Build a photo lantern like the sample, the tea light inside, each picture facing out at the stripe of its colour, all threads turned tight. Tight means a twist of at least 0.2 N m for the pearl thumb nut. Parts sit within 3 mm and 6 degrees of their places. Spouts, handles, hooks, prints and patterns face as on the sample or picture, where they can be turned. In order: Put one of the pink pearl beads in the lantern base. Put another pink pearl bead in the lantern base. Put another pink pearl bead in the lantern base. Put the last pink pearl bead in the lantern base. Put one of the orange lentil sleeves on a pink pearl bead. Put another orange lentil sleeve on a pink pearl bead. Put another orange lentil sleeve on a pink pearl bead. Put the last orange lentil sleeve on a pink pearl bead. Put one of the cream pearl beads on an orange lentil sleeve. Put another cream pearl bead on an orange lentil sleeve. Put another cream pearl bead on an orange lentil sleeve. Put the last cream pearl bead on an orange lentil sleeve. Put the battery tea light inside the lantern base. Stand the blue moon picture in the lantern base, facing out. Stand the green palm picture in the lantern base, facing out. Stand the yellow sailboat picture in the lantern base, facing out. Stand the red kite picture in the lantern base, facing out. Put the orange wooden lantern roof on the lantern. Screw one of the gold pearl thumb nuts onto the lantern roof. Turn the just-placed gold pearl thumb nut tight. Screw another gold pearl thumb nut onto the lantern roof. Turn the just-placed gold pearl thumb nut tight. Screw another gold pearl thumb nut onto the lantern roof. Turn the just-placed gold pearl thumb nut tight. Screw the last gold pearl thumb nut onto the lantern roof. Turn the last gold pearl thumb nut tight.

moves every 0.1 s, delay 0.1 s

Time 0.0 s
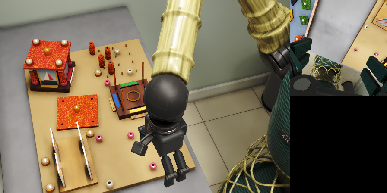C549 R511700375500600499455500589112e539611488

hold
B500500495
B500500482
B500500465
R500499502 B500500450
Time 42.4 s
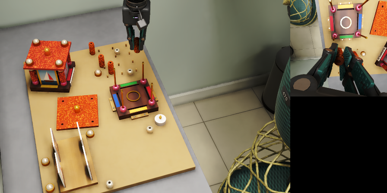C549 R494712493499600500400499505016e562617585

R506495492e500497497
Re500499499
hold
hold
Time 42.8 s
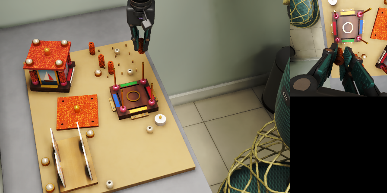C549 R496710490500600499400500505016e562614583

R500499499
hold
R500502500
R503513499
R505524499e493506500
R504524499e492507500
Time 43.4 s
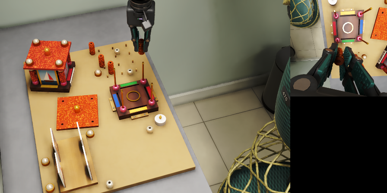C549 R497712490500600499400500505016e561615583

R502519500e493506500
R501513500e495504499
R500509499e497503499
R500504499e498502499
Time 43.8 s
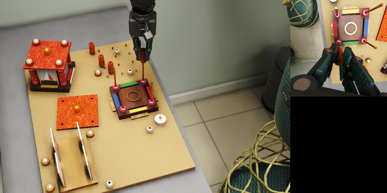C549 R498721490500600499400500505016e558617583

hold
hold
hold
R500508500
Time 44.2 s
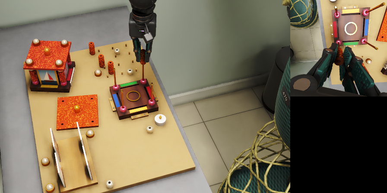C549 R498722490500600499400500505016e558617583

R500517500
R501526500
R501531499e487510496
R501533499e485512496
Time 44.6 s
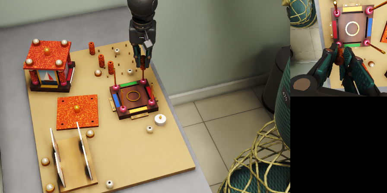C549 R498730490500600500400500505016e555619581

R500531500e486510496
R500523500e490507497
R500514500e494505498
Re498503499
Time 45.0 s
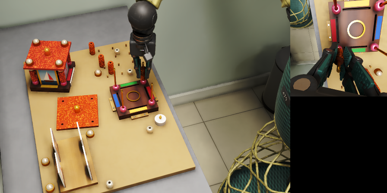C549 R498742490500600499400500505016e550623580

R501501499
hold
hold
R500499500500500500522
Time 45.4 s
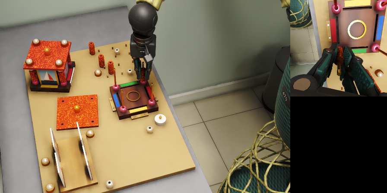C549 R498743490500600499400500505016e549624579

hold
hold
R500500499
hold
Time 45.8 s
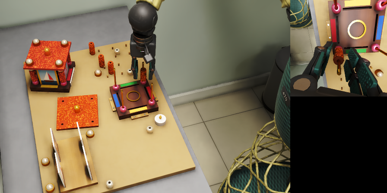C549 R498743490500600499400500505038e549624579

R500498500
R500494500
R500482500
R500469500e513491506
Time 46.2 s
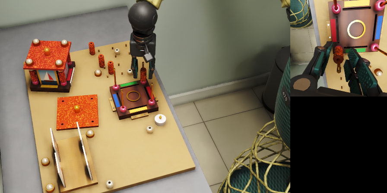C549 R498741490500600499400500505038e550623580

R498461501e516490508
R493461505e516492508
R481474516e512500509
R469491527e505509510
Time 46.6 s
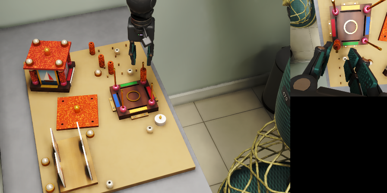C549 R495725492500600499400500505038e556619583

R459506536e498516510
R455515540e493519509
R454520540e490519506
R455521540e489519504
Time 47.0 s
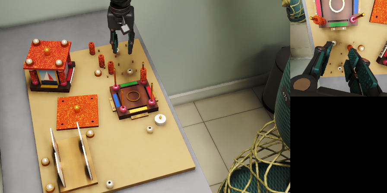C549 R478728508501600499400501505038e556625587

R454522541e487520503
R455522540e486519500
R458520537e486517498
R463518532e486516497
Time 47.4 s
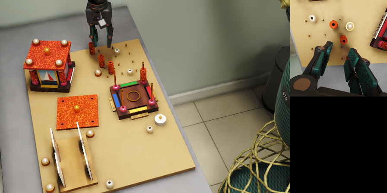C549 R458738525501600499400501505038e551634588

R475512522e490510497
R486507511e494506498
R494501503
hold
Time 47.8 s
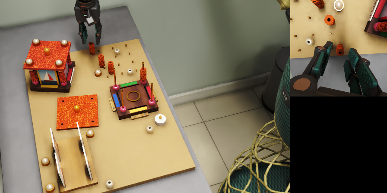C549 R449742534501600499400501505038e546639587

hold
hold
R499511499
R498522499
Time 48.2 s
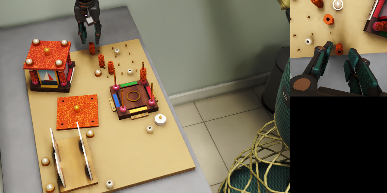C549 R448742533500600499400500505038e546639587

R499527499
R500522499
R501513500
hold
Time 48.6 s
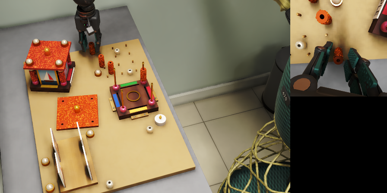C549 R448753533500600499400500505038e543642586

hold
hold
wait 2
R501499499500500500474
hold
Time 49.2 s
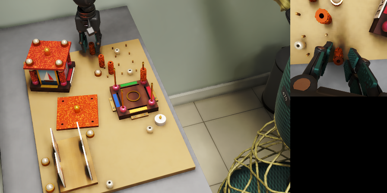C549 R448753533500600499400500505038e542642586

hold
hold
R500500500500500500493
hold
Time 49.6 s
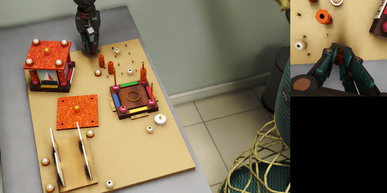C549 R448753533500600499400500505016e542642586

R500498499500500500493
R500497499e501502502
R501490497e503498502
R503480494e505492501
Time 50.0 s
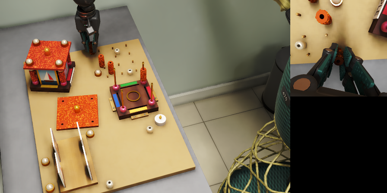C549 R448752533500600499400500505016e543643586

R508469483e507485498
R514463470e507479494
R519462461501500500500e506476491
R521463456e504476488
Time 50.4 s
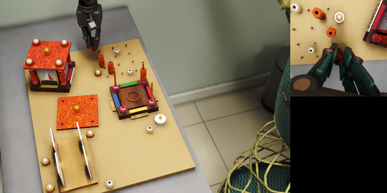C549 R452739524499600499400499505016e545637585

R522466454e503477487
R523467453e502477485
R523468452e501477483
R523469452e500477481
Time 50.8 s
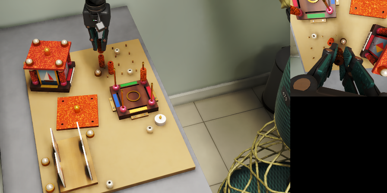C549 R462724505499600500400499505016e547626580

R521471454e499478480
R519473458e499480481
R515480468e500486485
R509488480
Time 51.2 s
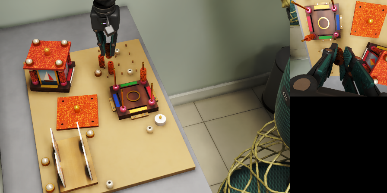C549 R471712486499600500400499505016e547616571

R504495491
hold
R501499499
hold
hold
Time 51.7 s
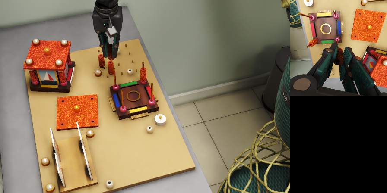C549 R472710482500600500400500505016e547614568

R502513499
R505524499
R504525500
R501519501500501500500e494508502
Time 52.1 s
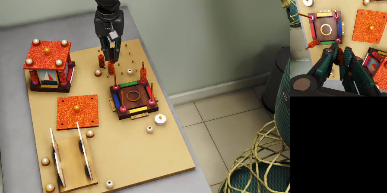C549 R474715482500600500400500505016e546615568

R501513500
R500509500
hold
R500501498
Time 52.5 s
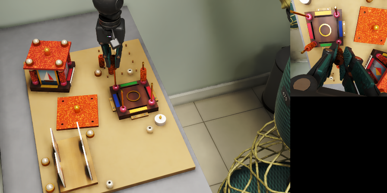C549 R474721482500600500400500506016e544617568

hold
hold
R500507500
R501517500
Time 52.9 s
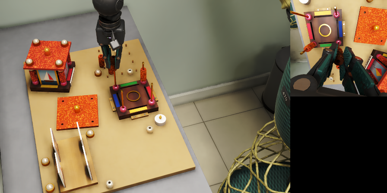C549 R474722482500600500400500506016e544617568

R501527500
R500531500e489512498
R500532500e488514498
R500530500
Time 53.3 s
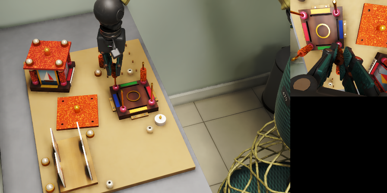C549 R474732482500600500400500506016e540621567

R501523500
R501514499
R501506499
hold
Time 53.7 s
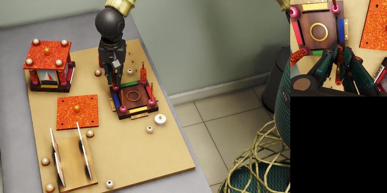C549 R474742482500600500400500506016e536624565

hold
R500500500500500500522
hold
hold
